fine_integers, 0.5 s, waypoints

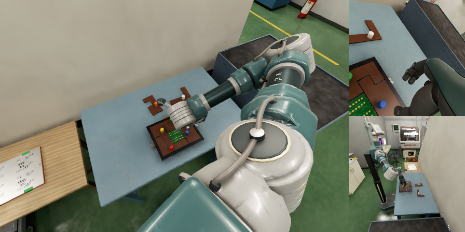R 295 -340 133, -3 0 -100, 17 -99 0, 52, tips 15 13 124, 24 80 125, 7 80 125, -10 41 63, -22 39 57. Base. Head -44 58. Camera 103 -53 725, 38 -36 -85, -69 -72 0
29468,-34002,13306,31276,2676,-423,5196,1474,1299,12441,2412,7971,12528,684,8020,12540,-1021,4140,6346,-2169,3926,5739,0,0,0,-7600,10117

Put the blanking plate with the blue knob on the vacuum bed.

29503,-38469,16223,31381,2803,86,5189,1459,1344,12443,2407,7972,12525,680,8034,12536,-1020,4046,6551,-2087,3923,5968,-23,-10,-5,-7572,10109
